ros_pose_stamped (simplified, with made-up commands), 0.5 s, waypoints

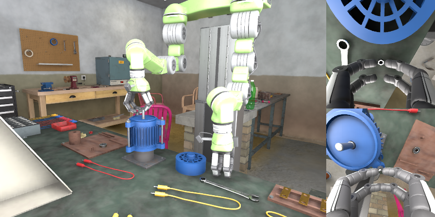R 475 -75 173, -8 -3 -100, 34 -94 0, 6, tips 18 -11 131, 18 11 131, -18 5 129, -18 -5 129. L 433 297 5, -3 8 -100, -97 -26 0, 15, tips 18 15 131, 18 -15 130, -18 -15 131, -18 15 131. Base. Camera 1076 573 356, -75 -64 -18, -65 76 1
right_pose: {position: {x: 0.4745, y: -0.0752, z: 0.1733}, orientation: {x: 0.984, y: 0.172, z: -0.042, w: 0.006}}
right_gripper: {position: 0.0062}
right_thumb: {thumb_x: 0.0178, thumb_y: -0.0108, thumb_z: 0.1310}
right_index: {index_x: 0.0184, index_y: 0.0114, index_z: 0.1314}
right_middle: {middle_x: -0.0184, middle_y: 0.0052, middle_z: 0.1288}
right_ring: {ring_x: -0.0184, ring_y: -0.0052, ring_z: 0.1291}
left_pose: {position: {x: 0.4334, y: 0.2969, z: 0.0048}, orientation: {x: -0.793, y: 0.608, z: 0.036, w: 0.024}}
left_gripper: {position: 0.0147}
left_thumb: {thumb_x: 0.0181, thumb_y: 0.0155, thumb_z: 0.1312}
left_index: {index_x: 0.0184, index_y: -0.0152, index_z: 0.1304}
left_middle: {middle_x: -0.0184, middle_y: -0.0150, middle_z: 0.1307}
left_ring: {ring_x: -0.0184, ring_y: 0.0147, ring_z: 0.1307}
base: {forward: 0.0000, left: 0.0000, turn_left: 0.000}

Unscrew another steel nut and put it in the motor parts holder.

right_pose: {position: {x: 0.4788, y: -0.0824, z: 0.1718}, orientation: {x: 0.916, y: 0.398, z: -0.038, w: 0.017}}
right_gripper: {position: 0.0000}
right_thumb: {thumb_x: 0.0180, thumb_y: 0.0034, thumb_z: 0.1210}
right_index: {index_x: 0.0164, index_y: -0.0117, index_z: 0.1154}
right_middle: {middle_x: -0.0184, middle_y: -0.0117, middle_z: 0.1165}
right_ring: {ring_x: -0.0184, ring_y: 0.0126, ring_z: 0.1168}
left_pose: {position: {x: 0.4335, y: 0.2968, z: 0.0046}, orientation: {x: -0.790, y: 0.611, z: 0.034, w: 0.026}}
left_gripper: {position: 0.0152}
left_thumb: {thumb_x: 0.0181, thumb_y: 0.0154, thumb_z: 0.1308}
left_index: {index_x: 0.0184, index_y: -0.0147, index_z: 0.1309}
left_middle: {middle_x: -0.0184, middle_y: -0.0153, middle_z: 0.1308}
left_ring: {ring_x: -0.0184, ring_y: 0.0140, ring_z: 0.1302}
base: {forward: -0.0002, left: 0.0001, turn_left: 0.000}
